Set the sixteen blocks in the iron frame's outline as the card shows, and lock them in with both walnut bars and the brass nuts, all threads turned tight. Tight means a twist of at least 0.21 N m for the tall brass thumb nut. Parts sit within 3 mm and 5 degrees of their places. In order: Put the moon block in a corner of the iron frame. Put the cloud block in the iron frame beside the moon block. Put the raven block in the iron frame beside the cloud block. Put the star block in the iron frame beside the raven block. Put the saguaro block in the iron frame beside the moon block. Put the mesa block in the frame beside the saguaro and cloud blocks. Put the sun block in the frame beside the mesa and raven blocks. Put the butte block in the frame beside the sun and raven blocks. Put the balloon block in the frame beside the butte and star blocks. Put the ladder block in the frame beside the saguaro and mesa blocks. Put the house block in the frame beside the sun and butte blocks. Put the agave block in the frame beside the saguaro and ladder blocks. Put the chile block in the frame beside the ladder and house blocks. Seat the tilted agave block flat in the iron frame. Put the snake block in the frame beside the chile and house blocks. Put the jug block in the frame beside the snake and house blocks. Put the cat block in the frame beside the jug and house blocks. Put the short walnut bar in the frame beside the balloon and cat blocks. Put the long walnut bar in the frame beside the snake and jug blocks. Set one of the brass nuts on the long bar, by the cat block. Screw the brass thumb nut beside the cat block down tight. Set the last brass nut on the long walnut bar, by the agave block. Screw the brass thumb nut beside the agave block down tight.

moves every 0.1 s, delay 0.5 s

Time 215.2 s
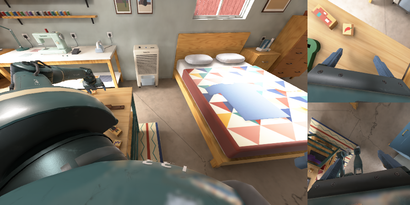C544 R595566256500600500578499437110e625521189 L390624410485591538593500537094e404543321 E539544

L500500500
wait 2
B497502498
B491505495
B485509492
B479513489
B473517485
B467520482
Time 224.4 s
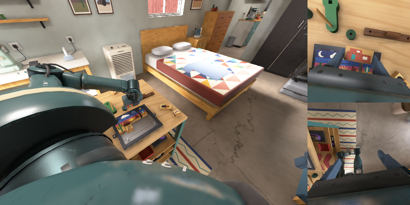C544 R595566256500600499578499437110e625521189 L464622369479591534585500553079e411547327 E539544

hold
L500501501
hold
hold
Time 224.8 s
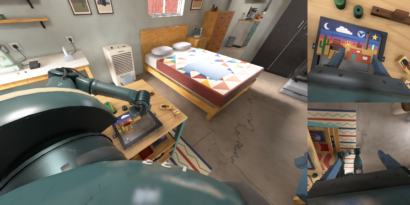C544 R595566256500600500578499437110e625521189 L477624349476591533581500558079e418553331 E539544

L500500500
hold
hold
L499505498
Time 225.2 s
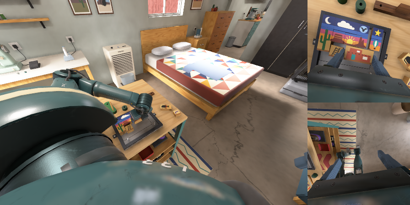C544 R595566256500600500578499437110e625521189 L478626346476592533581500559079e419554332 E539544

L497511497500499500500
L497516497
L499519498
L500516500
L499512501
L498508503
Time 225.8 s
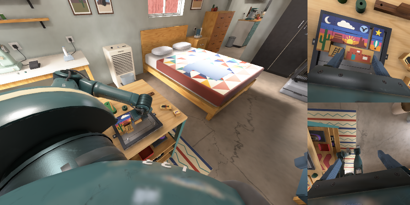C544 R595566256500600500578499437110e625521189 L478627346476591533581500559079e419555332 E539544

L497506504
hold
hold
hold
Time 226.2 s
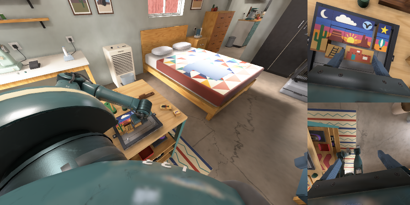C544 R595566256500600500578499437110e625521189 L477634346476592532580500559079e420557332 E539544

L499502500499500501510
L500500500499500501505
L500496500500500500500
L501490500
L500484499
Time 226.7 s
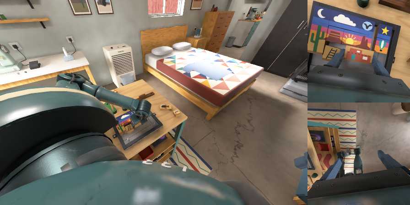C544 R595566256500600500578500437110e625521189 L477636347476591533581499559079e420558332 E539544

L500480500
L499480504
L497482509500501500470
L492486520501502500500
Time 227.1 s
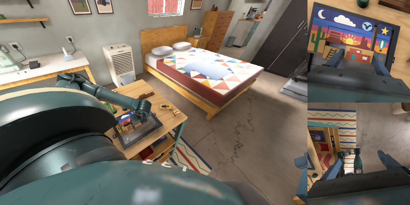C544 R595566256500600499578499437110e625521189 L477635347476591533581500559084e420557331 E539544

L486492532502503501500
L479497545503505501500
L473499553503506501500
L467500556503506501500
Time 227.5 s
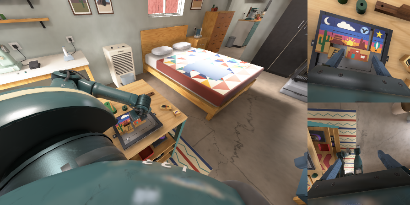C544 R595566256500600500578499437110e625521189 L477627348476591533581499559084e418555331 E539544

L464501555503506501500
L460501553503506501500
L456501550503506501500
L453501547503506501500
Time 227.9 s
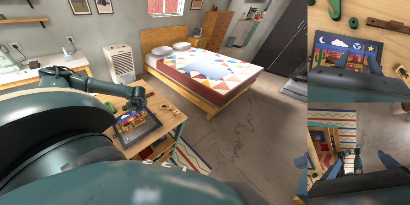C544 R595566256500600500578499437110e625521189 L469624363477590537584499554054e413550329 E539544

L451500544504506501500
L448500540504505502500
L446501537503505502500
L444501535503505501500
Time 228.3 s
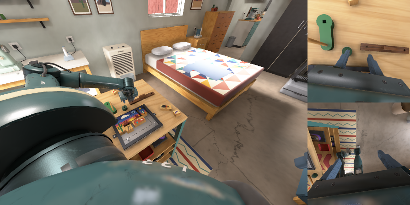C544 R595566256500600500578499437110e625521189 L453624386479588542588499547054e408545325 E539544

L443500532503505501500
L447500526503505502500
L454500521503504502500
L467501514
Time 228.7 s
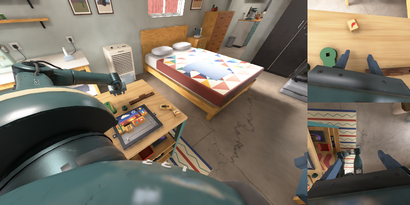C544 R595566256500600500578500437110e625521189 L432624404481586547592499539054e405543322 E539544

L480500508501501501500
L491500504
hold
hold
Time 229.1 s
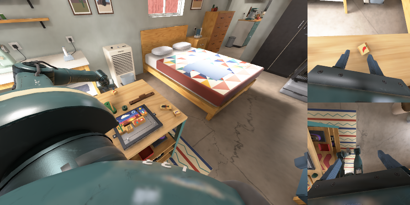C544 R595566256500600500578500437110e625521189 L408624416482584552595500533054e405543322 E539544

hold
B496501505
B484503518
B468505534
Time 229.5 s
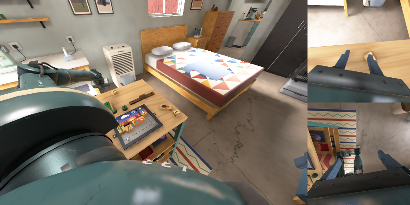C544 R595566256500600500578499437110e625521189 L401624419483583553595500531054e406545323 E539544

B459506543
B461506540
B474504527
hold
hold
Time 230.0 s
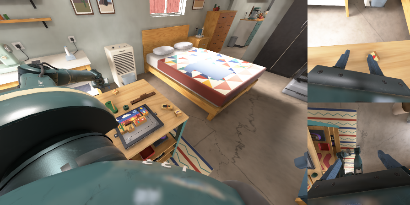C544 R594567256500600499578500437110e624521188 L400624419482583553595501531054e405545322 E539544

L502501501
hold
hold
hold
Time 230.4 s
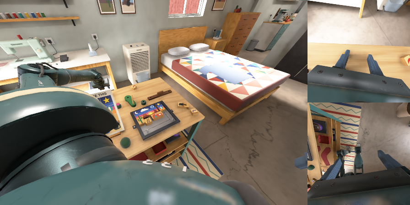C543 R595566256501600500578499437110e626521189 L401624419483583554595500531054e407545323 E540544

hold
B498501501
B492504503
B481510506
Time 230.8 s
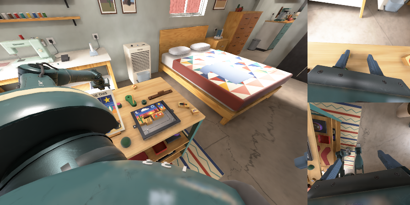C544 R595566256500600500578499437110e625521189 L401624419482583553595500531054e406545323 E539544

B468515509
B458520513
B450524516
B445527518
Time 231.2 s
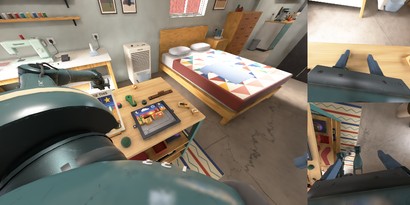C544 R595566256500600500578499437110e624521189 L401624419482583553595500531054e406545323 E539544

B442528518
B442528518
B444527517
B448525516
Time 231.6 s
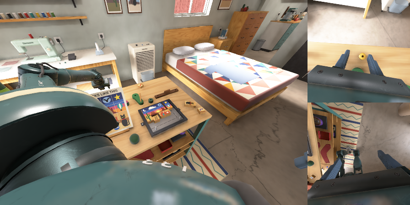C544 R595566256500600499578500437110e624521189 L401624419482583553595500531054e406545323 E539544

B456521514
B465517512
B475512508
B486506504
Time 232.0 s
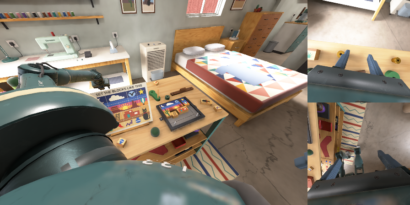C544 R595566256500600500578499437110e625521189 L401624419482583553595500531054e406545323 E539544

hold
hold
hold
hold
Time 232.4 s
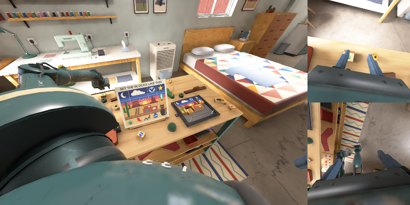C544 R595566256501600500578499437110e625521189 L401624419483583553595500531054e406545323 E540544

hold
hold
hold
L498507499
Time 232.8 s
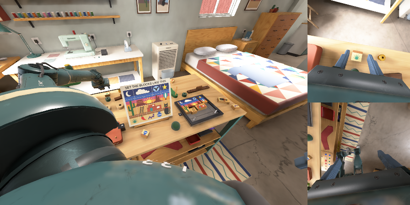C544 R595566256500600500578499437110e624521189 L401624419482583553595500531054e406545323 E539544

L496515499
L497522499
L499524499
L500522500
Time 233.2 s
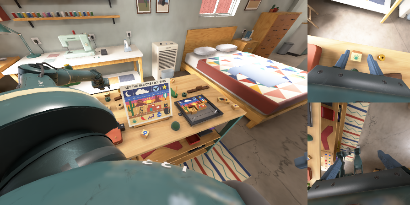C544 R595566256500600500578499437110e625521189 L401624419482583553595500531054e406545323 E539544

L500516500
L500510500
L500505500
L500502500
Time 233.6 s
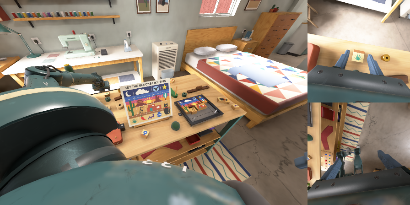C544 R595566256500600500578499437110e625521189 L400631419482583553595500531054e407547324 E539544

hold
hold
L500500500500499500475
hold
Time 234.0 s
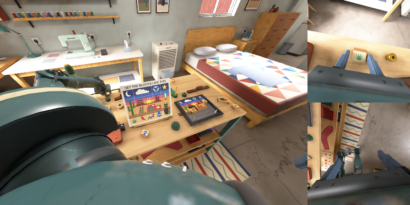C544 R595566256500600500578499437110e625521189 L400637419482583553595500531054e410552326 E539544

L500500500500500500500
hold
hold
hold
L500499500
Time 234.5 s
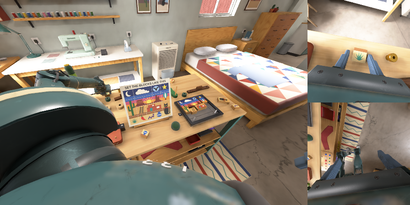C544 R595566256500600500578499437110e625521189 L400638419482583553595500532054e411552326 E539544

L500495500
L501490500
L501481500
L501475500
L501471500
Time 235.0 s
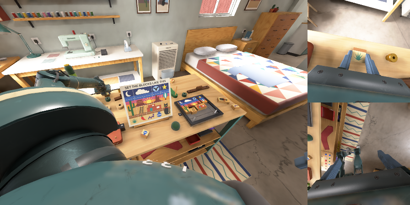C544 R595566256500600500578499437110e625521189 L400638419482583553595500532039e411552326 E539544

L504471500
L514472501499499499500
L526475501499497499500
L540475501499495500500
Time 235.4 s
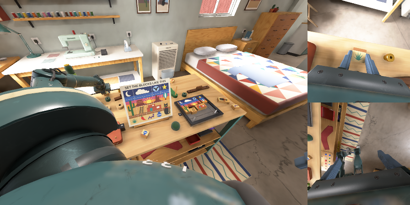C544 R595566256500600500578499437110e625521189 L400633419482583553595500532038e409549325 E539544

L551474500499493500500
L558474498499492500500
L559474496499492499500
L559474493499492499500
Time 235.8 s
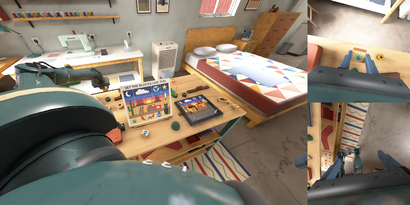C544 R595566256500600500578499437110e625521189 L403621419482583553595500532038e405544322 E539544

L558473490499492500500
L558473487499492500500
L556473485499492500500e527504518
L550476485500492501500e528502517
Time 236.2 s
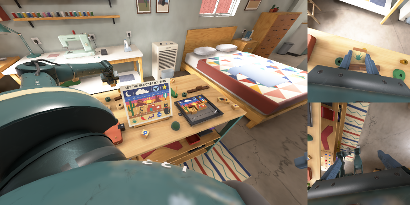C544 R595566256500600500578499437110e625521189 L423610419477584550591500541038e407544324 E539544

L543479486500493501500
L530485489500495500500
L518490493500497500500
L508496496
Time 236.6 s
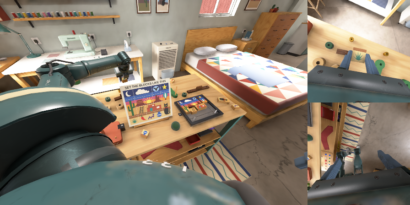C544 R595566256500600499578499437110e625521189 L448598415473584546586499552038e416548331 E539544

hold
hold
hold
B501500497
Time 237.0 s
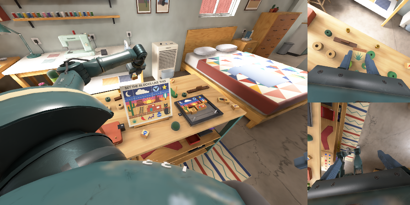C544 R595567256500600499578499437110e625521189 L466590409468584543580500560038e426549337 E539544

B503499487
B505498472
B507498457
B508497445
B510496436
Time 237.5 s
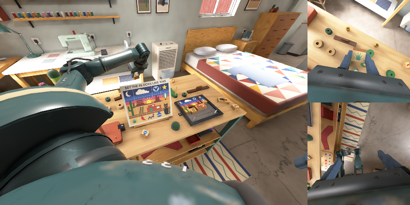C544 R595566256500600500578499437110e625521189 L468589408467584543579500561038e428549338 E539544

B511496429
B512496426
B512496427
B511496430
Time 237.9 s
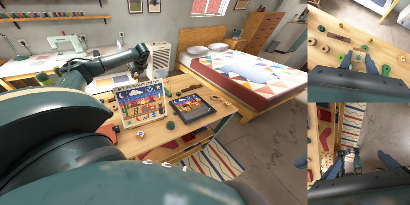C544 R595566256500600500578499437110e625521189 L468589408467584543579500561038e428549338 E539544

B510497436
B508497446
B506498459
B504498472
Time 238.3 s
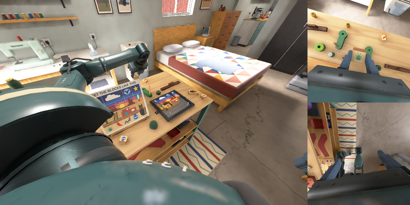C544 R595566256500600500578500437110e625521189 L468589408467584543579500561038e428549338 E539544

B502499487
hold
hold
hold
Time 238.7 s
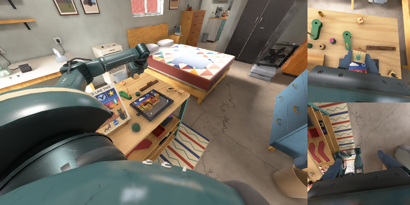C544 R595567256500600500578500437110e625521189 L468589408467584543579500561038e428549338 E539544

hold
L502503495
L504508489500499500500
L508517479500496500500
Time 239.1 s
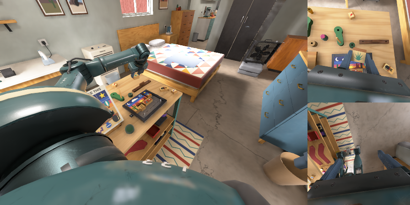C544 R595567256500600500578500437110e625521189 L468589408467584543579500561038e428549338 E539544

L511525468500494500500
L514531459500494501500
L514535454500493501500
L513538451499492500500
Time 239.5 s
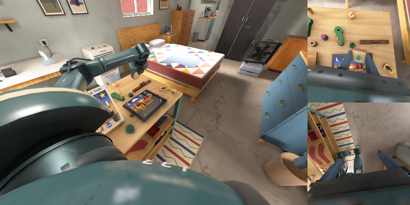C544 R595566256500600500578499437110e625521189 L468589408467584543579500561038e428549338 E539544

L511538451500492500500
L509536454500492501500
L507534459500493501500
L505527470500495500500
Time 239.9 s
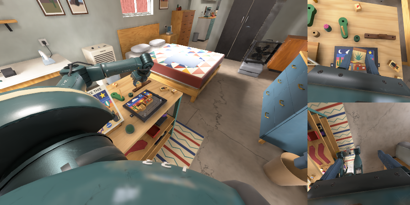C544 R595566256500600500578499437110e625521189 L473599395464584541575500566038e427552337 E539544

L503521480500497500500
L501513490
L501507497
hold
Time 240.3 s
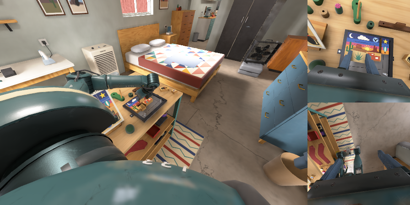C544 R595566256500600500578499437110e625521189 L478615375459583537567500574038e429559336 E539544

hold
hold
hold
hold
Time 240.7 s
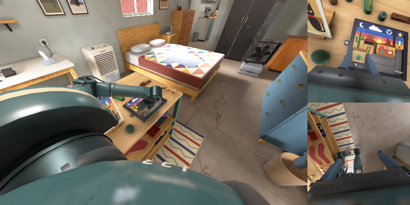C544 R595566256500600500578499437110e625521189 L480624365457583535563500578038e431564335 E539544

L500505500
L499510501500499500500
L499516501
L499519500
L500517499
L499518499
L495517501
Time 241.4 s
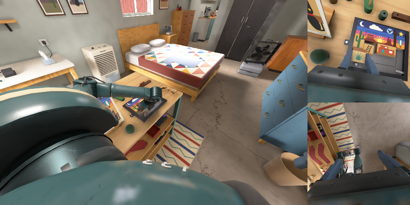C544 R595566256500600500578499437110e625521189 L480625365457583535563500578038e431564335 E539544

L490514501
hold
hold
hold
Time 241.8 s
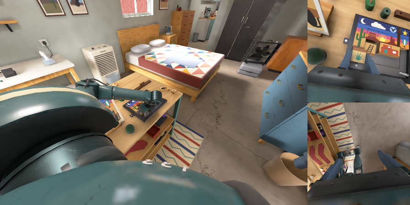C543 R595567257500600500578500437110e625521190 L480630366456582537562499578039e432567335 E539544

hold
L497502500499500500510
L499500500499500500505
L500496500
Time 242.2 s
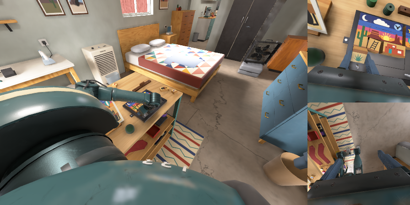C544 R595567256500600500578500437110e625521189 L478634366457583536563499578039e431567334 E539544

L502490500501500500500
L501485500
L500481500e497490503
L499479501
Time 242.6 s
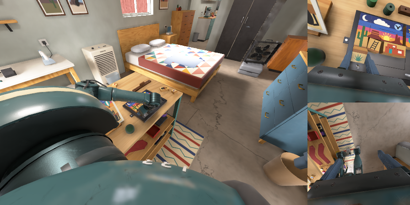C544 R595566256500600500578500437110e625521189 L478634365456583535563500578043e431567334 E539544

L499479504500499500510
L495479511
L490477521500499500500
L484474532500498500500
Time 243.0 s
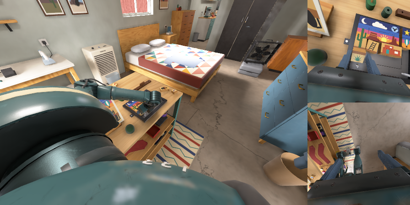C544 R595566256500600500578499437110e625521189 L478629365456582536563499578044e431566334 E539544

L481472539500498500500
L481473540500498500500
L483476536500498500500
L487483526500498500500
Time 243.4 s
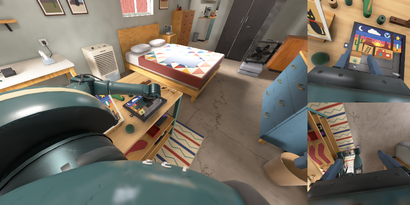C544 R595566256500600500578499437110e625521189 L477620369456583536562499578054e429561335 E539544

L492489515
L496495507
hold
hold
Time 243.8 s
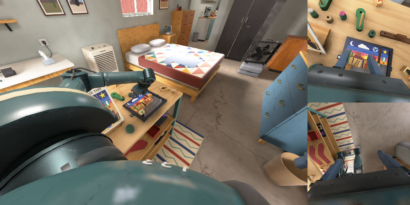C544 R595566256500600500578499437110e625521189 L469609384455583534560500580054e426556335 E539544

hold
hold
hold
hold
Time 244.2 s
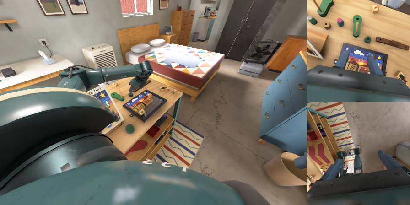C544 R595566256500600500578499437110e625521189 L466604390455583533559500581054e425554336 E539544

hold
B502500501
B510499504
L500501500 B521497509
B532496514
B541495517
B550494521
B557493524
